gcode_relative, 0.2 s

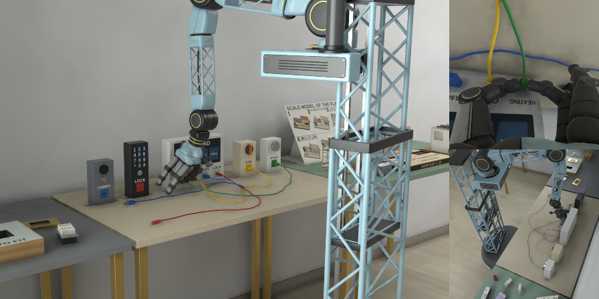R 664 46 39, 39 1 -92, 7 100 4, 11, tips 0 -19 157, 30 95 177, 0 15 161, -30 94 177. Base. Camera -912 1798 638, 60 -77 -20, -79 -62 1

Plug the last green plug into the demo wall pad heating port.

G91 G1 X-1.5 Y0.3 Z0.1 A0.0 B0.0 C0.0 S12.0
M100 (thumb) 0.0 -1.2 -0.2
M100 (middle) 0.0 2.2 -0.2
